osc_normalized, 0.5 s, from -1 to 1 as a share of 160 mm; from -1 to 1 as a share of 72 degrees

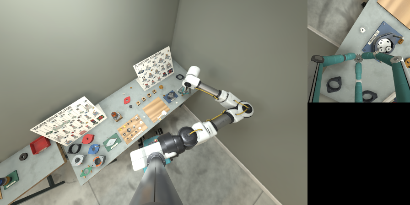R 408 -425 139, 0 0 -100, 91 41 0, 16, tips 0 -15 199, 12 7 199, -12 7 199. Base. Camera 83 -30 1012, 34 -11 -93, -33 -94 -1

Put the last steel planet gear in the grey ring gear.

[0.191, 0.450, -0.189, -0.003, -0.003, -0.027, 0.99, 0.000, 0.000, 0.000, 0.000, 0.000, 0.000, 0.000, 0.000, 0.000, 0.000, 0.002, 0.000]
